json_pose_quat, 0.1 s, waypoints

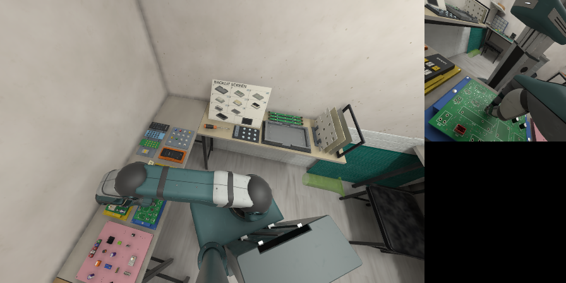R 258 417 842, 14 -10 -98, -58 -81 0, 0, tips 15 40 125, 17 49 125, 7 44 70. Base. Camera 5 149 1684, 51 -18 -84, -32 -95 0
{"arm": {"position": [0.258, 0.417, 0.842], "rotation": [0.025, 0.949, -0.304, 0.083], "gripper": 0.000, "thumb": [0.015, 0.040, 0.125], "index": [0.017, 0.049, 0.125], "middle": [0.007, 0.044, 0.070]}, "base": [0.000, 0.000, 0.000]}

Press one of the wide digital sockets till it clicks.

{"arm": {"position": [0.258, 0.416, 0.835], "rotation": [0.030, 0.949, -0.302, 0.083], "thumb": [0.015, 0.043, 0.124], "index": [0.017, 0.051, 0.125], "middle": [0.006, 0.044, 0.071]}, "base": [0.000, 0.000, -0.001]}
